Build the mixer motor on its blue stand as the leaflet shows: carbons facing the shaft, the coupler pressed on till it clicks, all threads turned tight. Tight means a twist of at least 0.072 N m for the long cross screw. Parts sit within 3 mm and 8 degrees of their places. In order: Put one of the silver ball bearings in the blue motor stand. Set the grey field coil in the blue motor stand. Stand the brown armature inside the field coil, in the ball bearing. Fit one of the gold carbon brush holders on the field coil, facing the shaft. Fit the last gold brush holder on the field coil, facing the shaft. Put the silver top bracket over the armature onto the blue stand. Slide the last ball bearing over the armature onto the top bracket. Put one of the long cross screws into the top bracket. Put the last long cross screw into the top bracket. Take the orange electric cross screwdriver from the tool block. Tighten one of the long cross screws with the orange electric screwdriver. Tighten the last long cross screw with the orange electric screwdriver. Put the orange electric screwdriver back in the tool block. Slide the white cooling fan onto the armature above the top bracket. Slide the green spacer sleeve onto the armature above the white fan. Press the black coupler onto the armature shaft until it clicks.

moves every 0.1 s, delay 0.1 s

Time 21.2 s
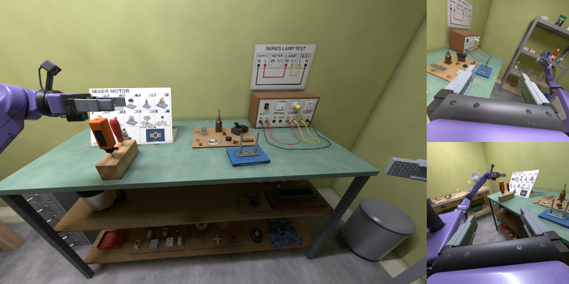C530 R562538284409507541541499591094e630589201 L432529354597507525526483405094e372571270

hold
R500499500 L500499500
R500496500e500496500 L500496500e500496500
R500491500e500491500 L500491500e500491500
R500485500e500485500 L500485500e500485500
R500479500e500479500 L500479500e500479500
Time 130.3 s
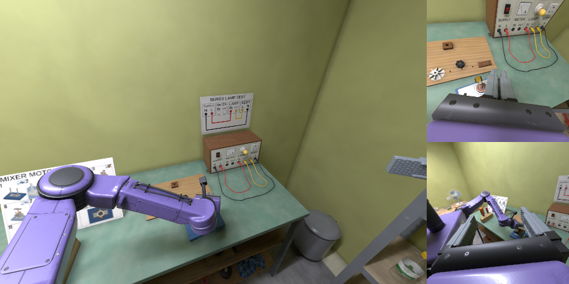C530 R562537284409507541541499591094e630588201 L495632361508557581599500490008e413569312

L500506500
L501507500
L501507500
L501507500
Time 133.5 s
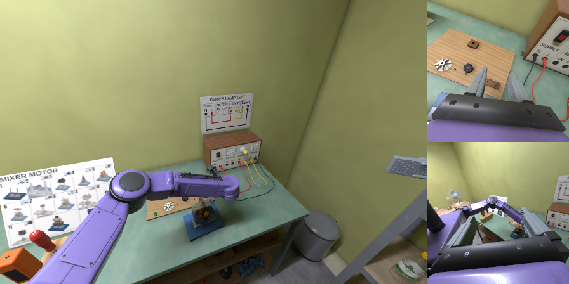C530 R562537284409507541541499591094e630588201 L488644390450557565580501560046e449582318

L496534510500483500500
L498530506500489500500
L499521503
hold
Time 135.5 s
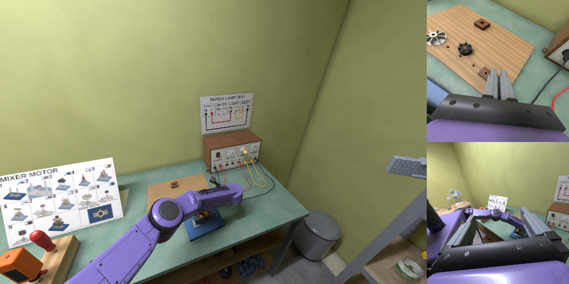C530 R562537284409507541541499591094e630588201 L487665393439558555567500575008e463599312

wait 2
L500488500
L500475500
L499458498500502500500
L498447495500503500500
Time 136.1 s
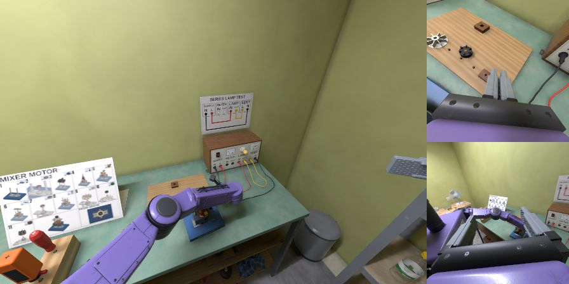C530 R562537284409507541541499591094e630588200 L487659393440558555567500574008e461594314

L496441488500508500500
L495440480500513500500
L493441473500518500500
L492444467500521500500
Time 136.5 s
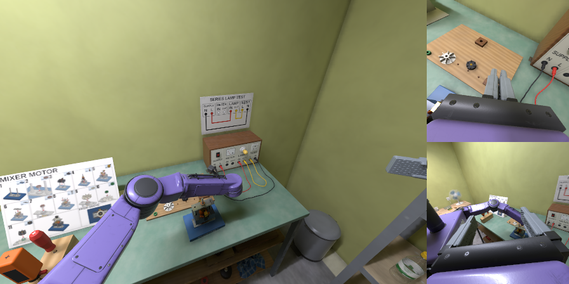C530 R562537284409507540541499591094e630588200 L486640388447557563576499565008e446577318

L490453461500523501500
L489465454499523501500
L487480447499523501500
L486492442499523500500
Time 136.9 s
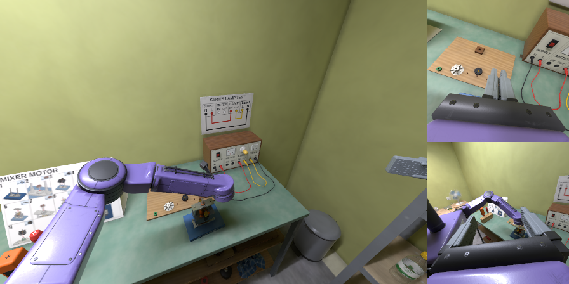C530 R562537284409507540541499591094e630588201 L483627375465557574590500543008e427564315

L485502440500523500500
L486508442500522500500e451499483
L489514455500517500500e466505488
L493518471e481509495
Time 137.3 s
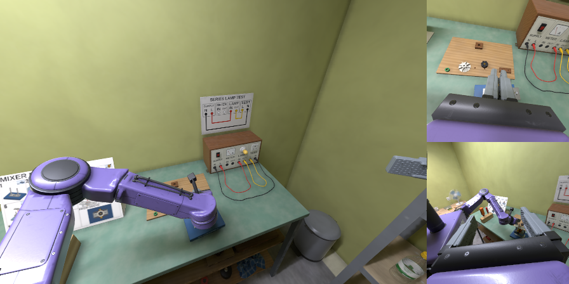C530 R562537284409507540541499591094e630588201 L479628357483557580598499520008e412562310

L497516486499505500500
hold
hold
hold
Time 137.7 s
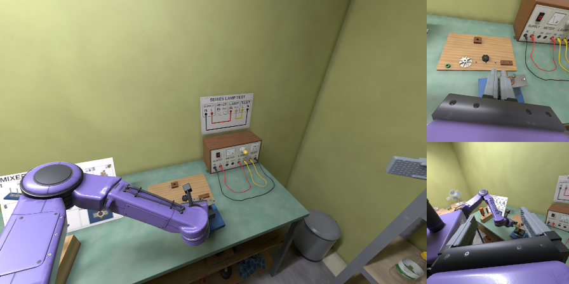C530 R562537284409507541541499591094e630588200 L478633353487558581599500516008e409565309

hold
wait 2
L500501500
L500503500
L500506501
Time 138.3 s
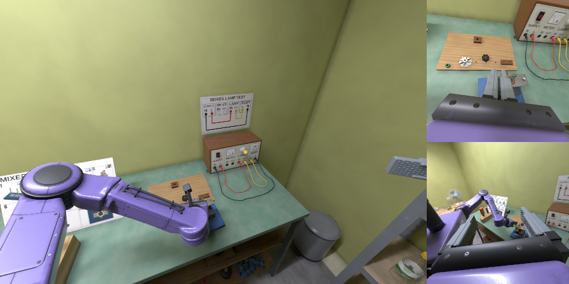C530 R562537284409507541541499591094e630588200 L478633353487558581599500516008e409565309

L500507501
L500507501
L500507500
L500506500
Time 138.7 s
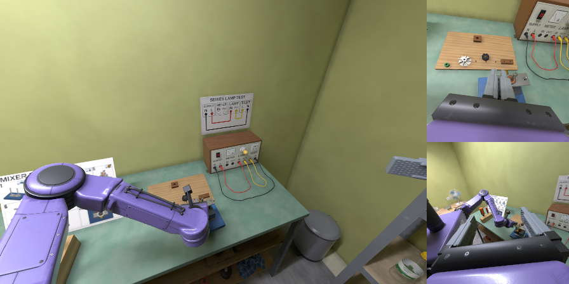C530 R562537284409507541541499591094e630588200 L478635354487558581599500516008e410566310

hold
L500500500
hold
hold
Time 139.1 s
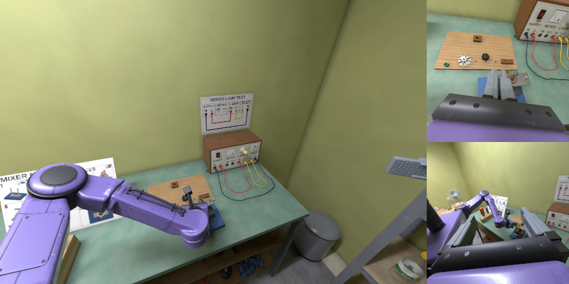C530 R562537284409507541541499591094e630588201 L478635354487557581599500516008e410566310

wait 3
L499501500
L498502500
hold
L498502499500500501500
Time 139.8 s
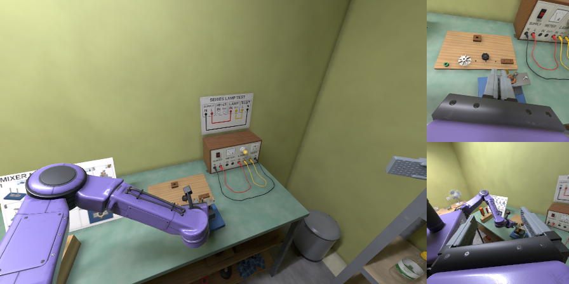C530 R562537284409507541541499591094e630588201 L478635354487558581599499516008e410566310

L499502498
L500502498
L501501499
L501500499
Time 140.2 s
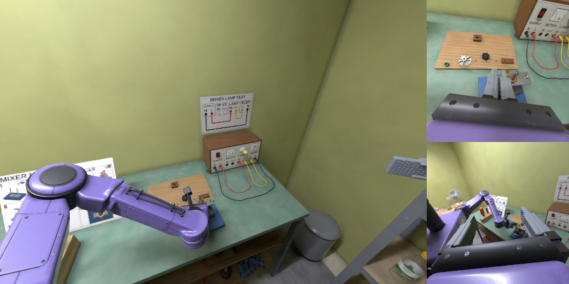C530 R562537284409507541541499591094e630588200 L478636353486558581599500516008e410566310

L502499500
L502499501
L501500502
L500500503
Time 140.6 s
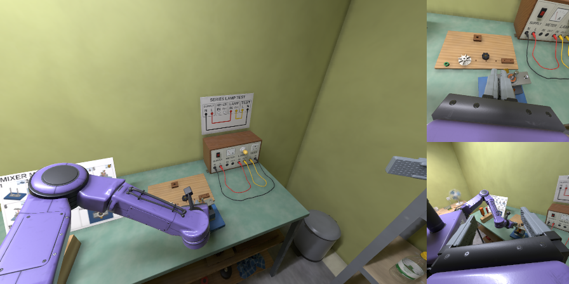C530 R562537284409507541541499591094e630588200 L479636353486558581599500516008e411566310

hold
L498500503
L498500502
L497500501
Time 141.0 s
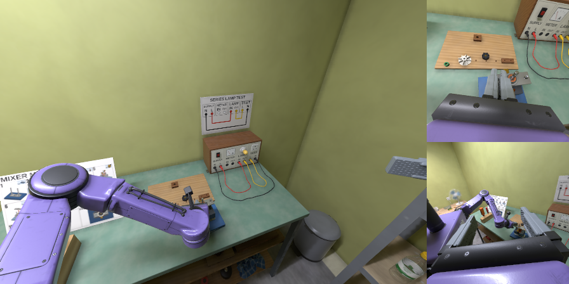C530 R562537284409507541541499591094e630588201 L478636354487558581599500516008e411566310

L497500500
L498500499
L499500498
L500500498
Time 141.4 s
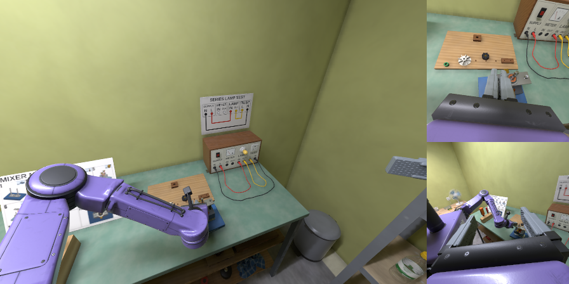C530 R562537284409507541541499591094e630588200 L478636353487558581599500516008e410566310

L500500500
L500500501
hold
hold
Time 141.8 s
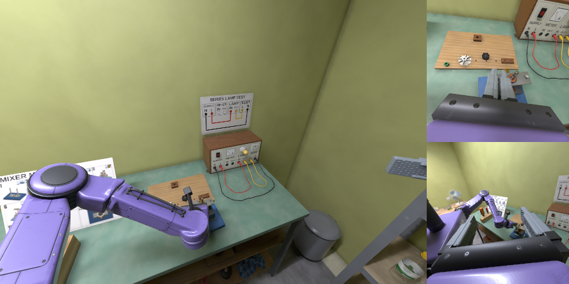C530 R562537284409507541541499591094e630588200 L478636353487558581599500516008e411566310

hold
hold
L500501500
L500503500
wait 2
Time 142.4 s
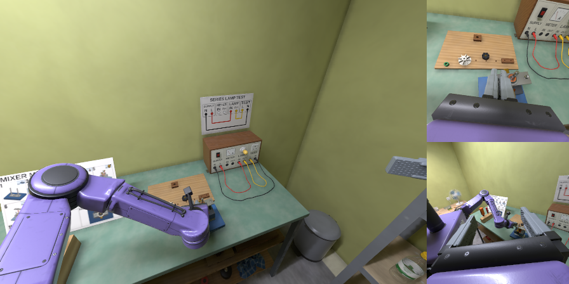C530 R562537284409507541541499591094e630588201 L478636353487557581599500516008e411566310

hold
hold
L500500501500500500510
hold
hold
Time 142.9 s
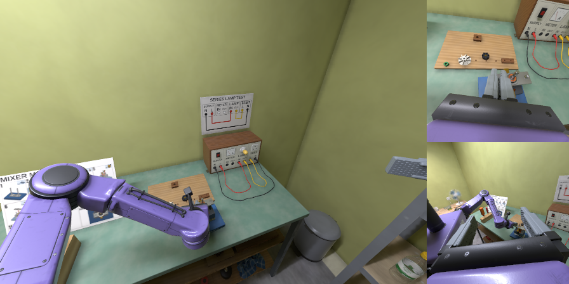C530 R562537284409507541541499591094e630588201 L478636354487557581599500516018e411566310

hold
hold
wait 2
L499489500
L497478500499501500500
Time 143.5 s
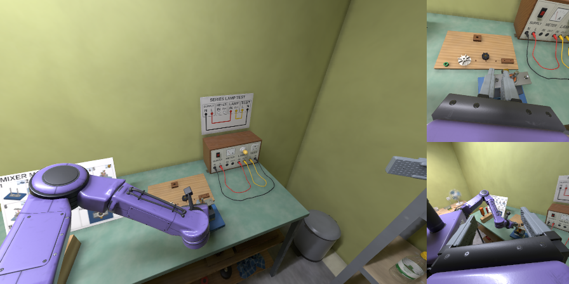C530 R562537284409507541541499591094e630588200 L478636354487557581599500516018e411566310

L490470499495503500500
L479469498491507501500
L468474498486510502500
L460478498483512502507
